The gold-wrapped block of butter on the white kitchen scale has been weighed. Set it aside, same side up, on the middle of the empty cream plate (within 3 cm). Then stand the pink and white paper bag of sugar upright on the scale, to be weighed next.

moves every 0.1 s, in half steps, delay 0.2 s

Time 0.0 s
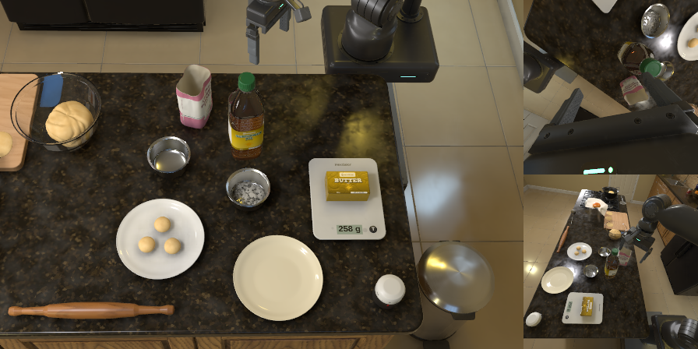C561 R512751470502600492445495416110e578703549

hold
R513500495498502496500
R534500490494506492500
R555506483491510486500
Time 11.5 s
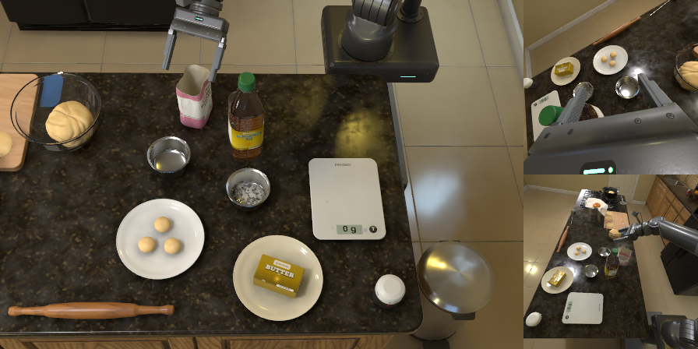C561 R469763462476558422404500530094e573704543

R507568589501498499500
R513572586
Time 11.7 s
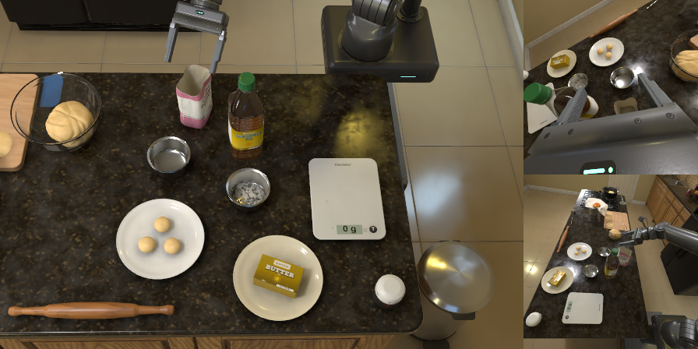C561 R469770472476558422404500529094e573704546

R515576580503498500500
R518576574
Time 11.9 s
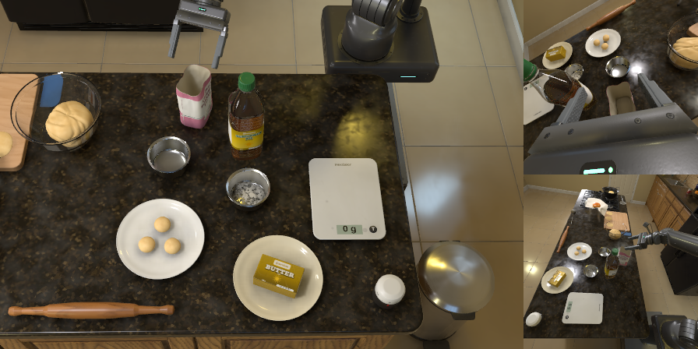C561 R470778481477558422404500529094e573703548

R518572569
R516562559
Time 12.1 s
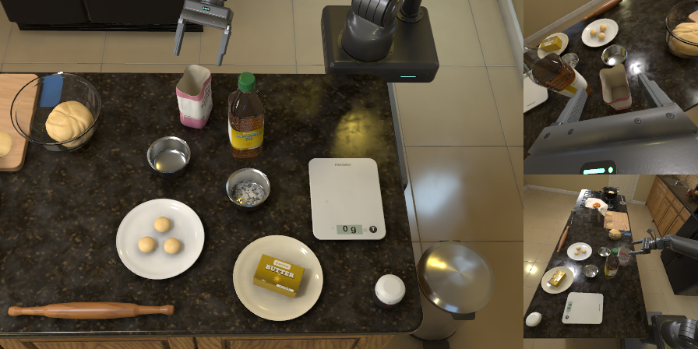C561 R472786489477559422404500528094e573703549

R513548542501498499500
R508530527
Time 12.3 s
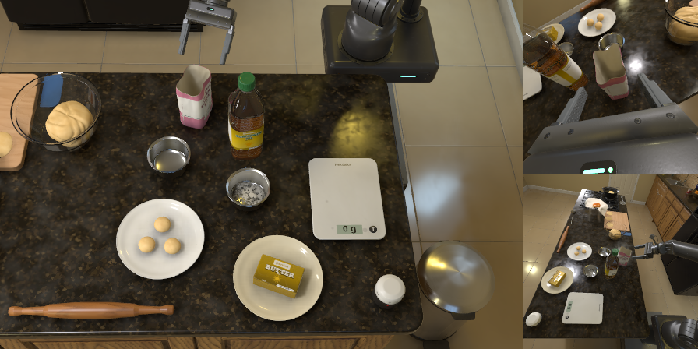C561 R473791494477559422404500528094e571704550

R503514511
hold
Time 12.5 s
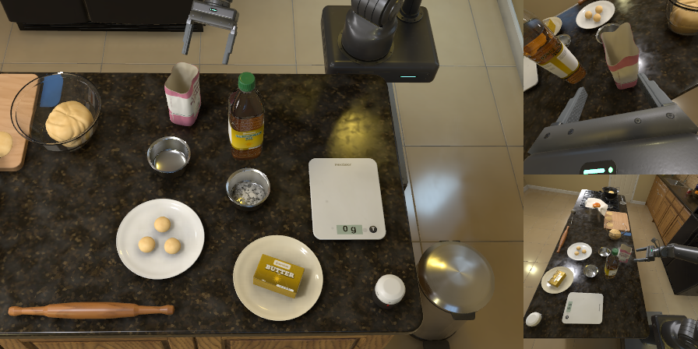C561 R474795497478559422404500527094e570704549

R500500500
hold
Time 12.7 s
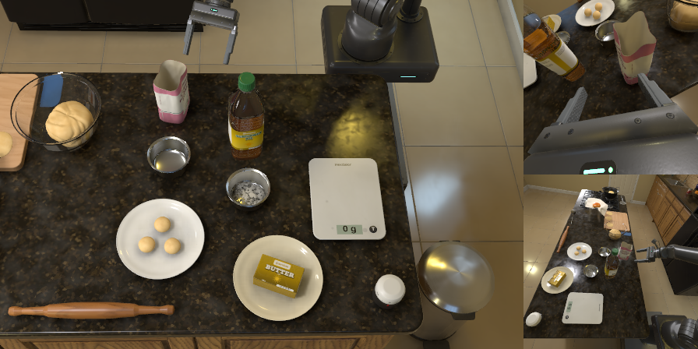C561 R474795497478559422404500527094e570704549

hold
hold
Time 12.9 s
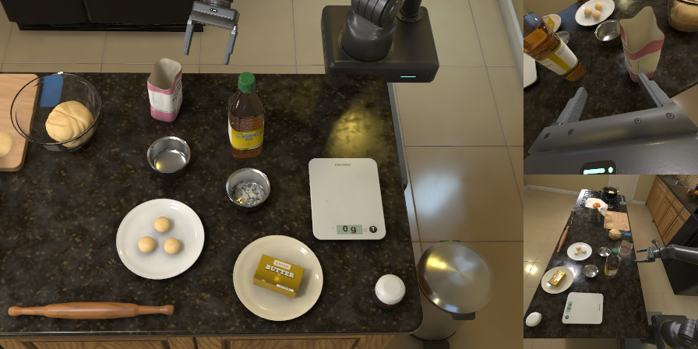C561 R474795497478559423404500527094e570704549

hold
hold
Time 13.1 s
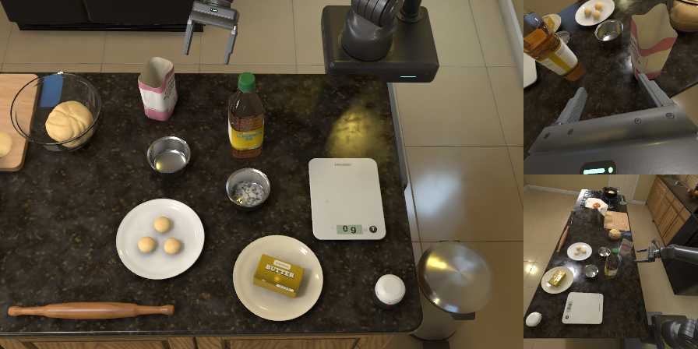C561 R474795497478559423404500527094e570704549

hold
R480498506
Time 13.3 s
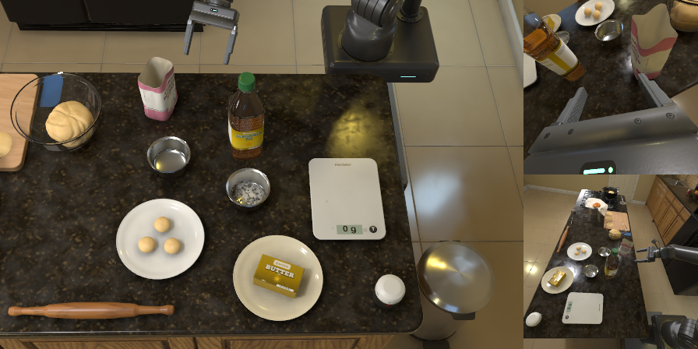C561 R474795497478559423404500527094e570704549

R458496513500502500500
R441496516
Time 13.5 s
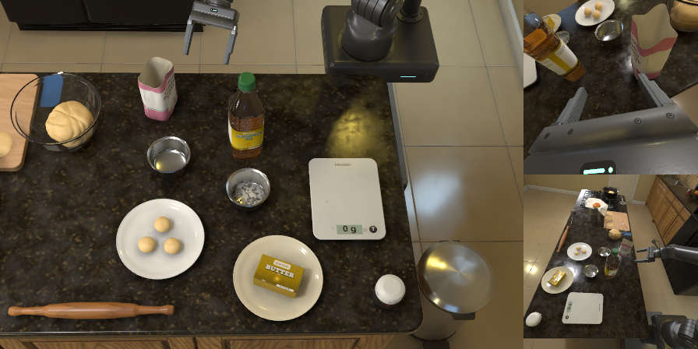C561 R473795498478559423404500527094e569704548

R433496516
R430504511
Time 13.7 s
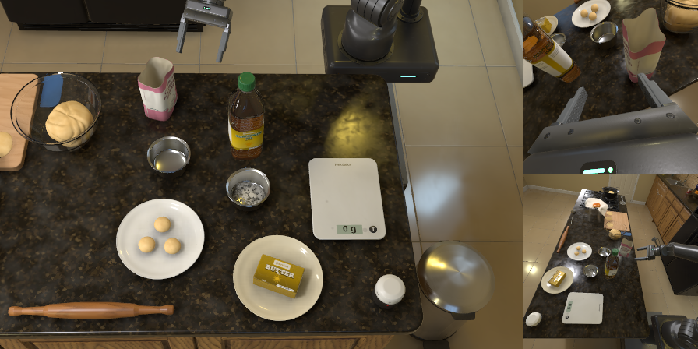C561 R467795499477559423404500528094e565706545

R431512501e439532454
R440522485500498500500
